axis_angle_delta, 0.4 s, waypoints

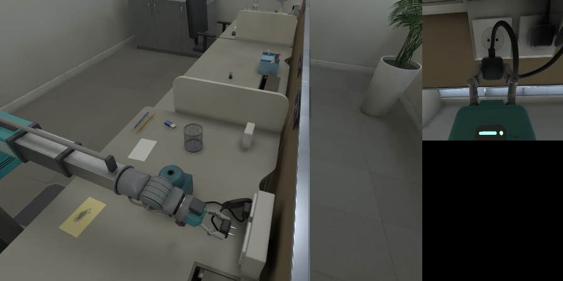R -19 -975 128, -1 -94 -35, 100 -1 0, 35. Camera -314 -1021 697, 72 21 -67, 31 -95 3

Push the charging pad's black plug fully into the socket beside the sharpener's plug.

position: 0.1 0.0 -1.8; rotation: -0.40 0.83 -0.40 0.2; gripper: 0.0
